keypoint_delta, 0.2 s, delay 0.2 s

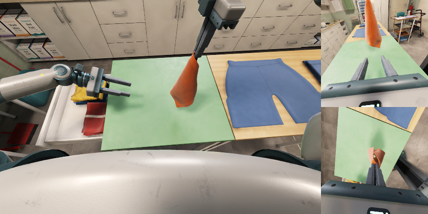R 130 301 363, -11 99 -1, 25 2 -97, 3. L -157 498 347, 91 42 3, 4 0 -100, 50. Base. Head 0 63. Camera 1468, 0 89 45, 100 0 0

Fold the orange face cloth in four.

R473477508521502508516502498 L500500500 B500500500
